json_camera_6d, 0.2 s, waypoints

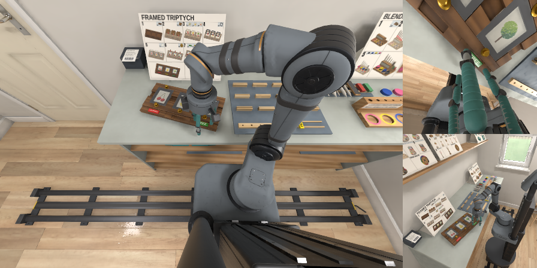R 2 -43 609, 0 47 88, 28 -85 45, 74. Base. Camera 564, 0 -47 -89
{"arm": {"position": [0.002, -0.043, 0.609], "rotation": [-0.959, -0.248, 0.135, 0.282, -0.849, 0.447], "gripper": 0.074}, "base": [0.000, 0.000, 0.000]}

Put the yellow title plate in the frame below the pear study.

{"arm": {"position": [0.082, -0.053, 0.591], "rotation": [-0.959, -0.249, 0.139, 0.285, -0.852, 0.439], "gripper": 0.078}, "base": [0.000, 0.001, 0.000]}
